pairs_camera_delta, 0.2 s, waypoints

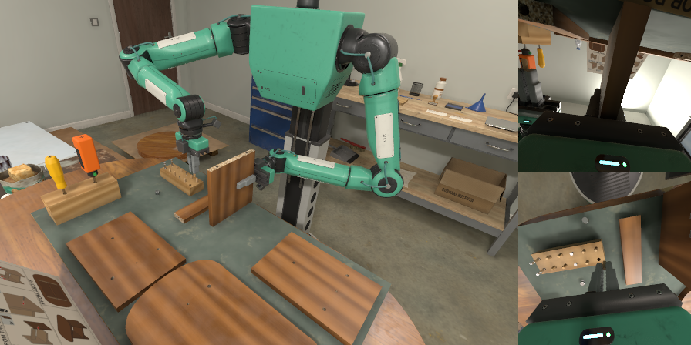R -217 -13 900, -6 85 53, 76 39 -53, 6. L -68 34 841, -65 36 -67, 76 38 -53, 16. Base. Camera 772, 6 -85 -53

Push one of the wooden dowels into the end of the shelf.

R: position x=+37 y=-22 z=-25 rotation rx=+0.1 ry=-0.1 rz=+0.0 grip=-6 | L: position x=+0 y=+1 z=+0 rotation rx=+0.2 ry=+0.1 rz=+0.0 grip=-16 | base forward=+0 left=+0 turn_left=+0.0
